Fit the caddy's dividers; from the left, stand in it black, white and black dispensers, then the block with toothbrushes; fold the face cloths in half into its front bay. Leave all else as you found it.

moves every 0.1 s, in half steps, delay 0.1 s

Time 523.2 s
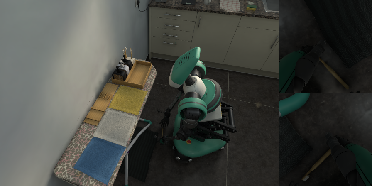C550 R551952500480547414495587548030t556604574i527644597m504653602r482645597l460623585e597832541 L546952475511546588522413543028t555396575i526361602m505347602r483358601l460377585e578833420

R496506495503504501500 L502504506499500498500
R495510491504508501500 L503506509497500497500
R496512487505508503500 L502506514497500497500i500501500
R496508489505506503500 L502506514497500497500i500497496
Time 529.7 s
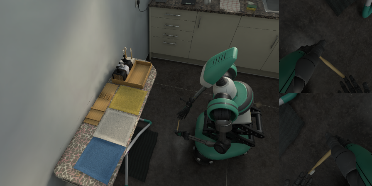C550 R596909504463525411478591535029t556604574i527644597m504652603r482645597l460623585e677818565 L590909477521525594538409516027t555396575i526361602m504348602r482355597l460377585e644827389

R478460499497498509500m500494506 L481462513507500508500
R478460499499500509500 L483462512507502508500
R478460499499500509500 L483462512508502506500m500508508
R478460499499500509500 L480462511508500506500i500501500
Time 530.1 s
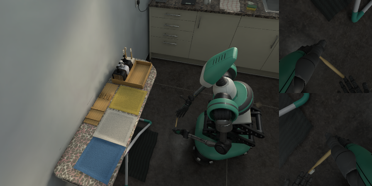C550 R593902505462525411473589536030t556604574i527644597m504653602r482645597l460623585e678817567 L586902479519525595543411514028t555396575i526359601m505348603r482355597l460377585e644826388

R478460497499500509500 L480464511506500506500i501497496m500507508
R478460497499500509500 L481464513506502506500
R478460499499498509500 L481462513506502506500m501506507
R479462501499498509500 L481462513507500508500m501505505e491498492
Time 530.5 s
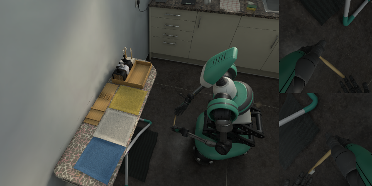C550 R588894507460524412468587538030t556604574i527644597m505653602r482645597l460623585e680815568 L582893480518523595548413512028t555396575i526360601m504348603r482355597l460377585e644826387

R479462501497500509500m500493508 L483464512506500506500i500501500
R478462499497500511500 L480464511506502506500i500497496m500505505
R478462499499498511500 L478462511506502506500
R479462501499498509500 L480464511506502506500m500505506
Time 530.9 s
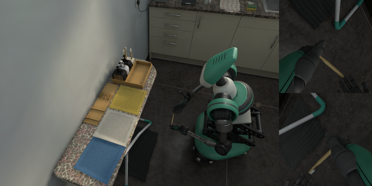C550 R584887508459523412463584539030t556604574i527644597m505654602r482645597l460623585e681814569 L578887482517523596552416511027t555396575i526361603m505347602r482355597l460377585e643825386

R479462501499500509500 L481464513507500508500
R477462501499500509500 L480464511505500509500
R479466501499498509500 L482466510504502507500i500501500
R482468502499498509500m500494506 L484468509506502504500i500497496m500507507
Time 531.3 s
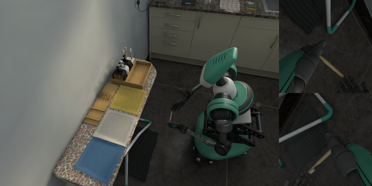C550 R579879509458522412458581541030t556604574i527644597m505653603r482645597l460623585e681813571 L573878483515522596558419509029t555396575i526359600m505346601r482355597l460377585e643826385

R485474499498500507500 L486476509506500504500
R489480497497500505500 L490482508
R492490496 L494490508
Rm499494506 L498496507504502501500i500501500
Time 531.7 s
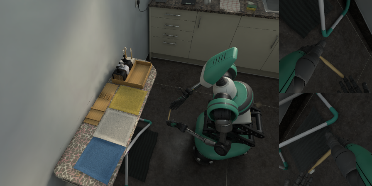C550 R577874510457522412455579541030t556604574i527644597m505653602r482645597l460623585e681813571 L571874484515522597560421509029t555396575i526359600m504346602r482355597l460377585e642826386

Li501497496
L501500504i501497496
R498498494m500494506 L501498504
R496492495 L497492505
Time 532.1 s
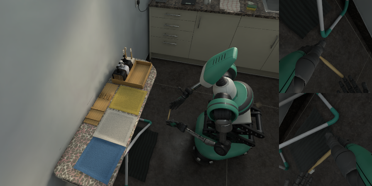C550 R576874510457522412455579541030t556604574i527644597m504653602r482645597l460623585e681812571 L570873484515521597561421508028t555396575i526360601m504346601r482355597l460377585e642826385

R492482494499498503500 L494486508
R488474496499498504500 L491476511503502501500
R484468497497498505500m501494507 L489468512503502503500m500506507
R482462497497500505500 L485462511506502504500
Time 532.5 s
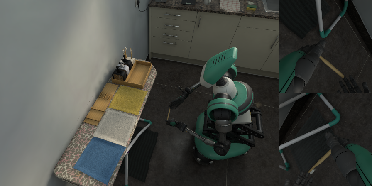C550 R575871510457522412454578542030t556604574i527644597m504654601r482645597l460623585e681812571 L569871485515521597561421508029t555396575i527360601m504346601r482355597l460377585e641826386

R480458498497500505500 L485458511506502504500
R482458497497498505500 L485458511506502504500m500507508
R481458500498498507500 L485458511
R483456499498498507500 L485458511506502504500m500507508
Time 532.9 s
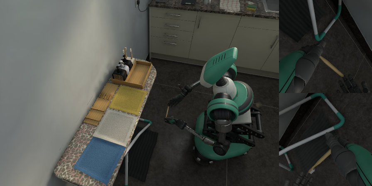C550 R571862511456521413452576543031t556604574i527644597m505655600r482645597l460623585e680811572 L565861486514521597564424507029t555396575i527360601m504345600r482355597l460377585e640826386

R483456499498498507500m500492509 L485456511506502504500
R481456500498498507500 L485458511506502504500
R481458500497498505500 L485458511506502504500
R483458499497498505500m499492509 L484458509
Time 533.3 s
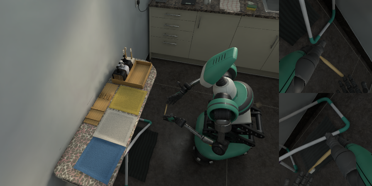C550 R568854512455521413449574544031t556604574i527644597m505655600r482645597l460623585e680810574 L562854487513520597567426506029t555396575i527360601m504345600r482355597l460377585e638827387

R484456501498498507500 L484456509505502503500m500508508
R483456499498498507500 L484458509506502504500
R481458500498498507500m500492508 L485458511506502504500m500509509
R481458500 L485458511506502504500m501510510
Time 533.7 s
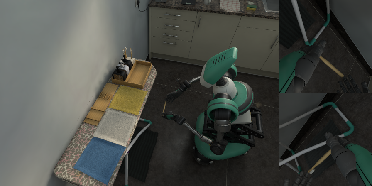C550 R564845513455520413446572545031t556604574i527644597m504655601r482645597l460623585e678809575 L559844488512520597569428506029t555396575i527360601m504345600r482355597l460377585e635828388

R482456502497498505500 L485456511506502504500
R483456499496498508500m500490510 L485456511506502504500m501510510
R483458499496498508500 L485456511
R481458500498498507500m500489511 L485458511505504503500m500510510
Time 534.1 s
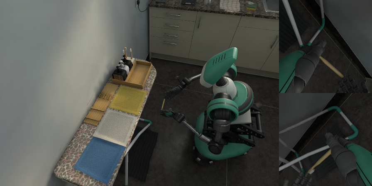C550 R561837514454520414444570546030t556604574i527644597m504655600r482645597l460623585e676808576 L556837489511519598572431505028t555396575i527360601m505346601r482355597l460377585e632828389

R481456500 L485458511506504504500
R482456497497496505500 L485458511506502504500
R483458499496496508500 L485458511506502504500
R483460499496498508500 L485460511506504504500e468500506
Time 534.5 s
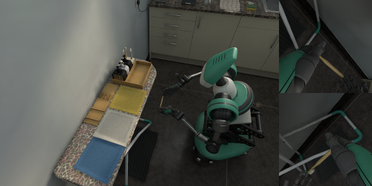C550 R558827515453520414442567547030t556604574i527644597m504654601r482645597l460623585e673807578 L552827490510519598574433505028t555396575i527360601m504347601r482355597l460377585e626829392

R485462499497498505500 L487464511505504503500m500510510e470498504
R486468496497496505500m501490510 L489470510
R488476496 L492476509505502503500m500510510
R492488496m501490511 L496488508
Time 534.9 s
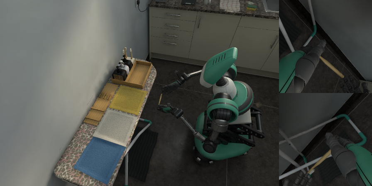C550 R555821516453519414440565547030t556604574i527644597m504654601r482645597l460623585e670807579 L549821491510518598576435504028t555396575i527360601m504347602r482355597l460377585e622829392

hold
hold
Rm499490510 L503498508
Rm499489510 L503496508m501510510
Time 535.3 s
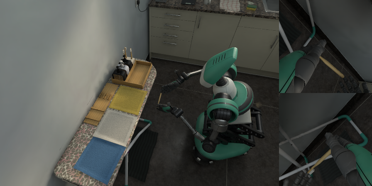C550 R554820516453519414440564547030t556604574i527644597m505654602r482645597l460623585e670806579 L548819491510518598577436505028t555396575i527360601m504347602r482355597l460377585e622829393

R497492492 L501492508
R497484492 L499484509m501510510
R496474493 L499474509m500510510
R494468496m500490510 L497468509
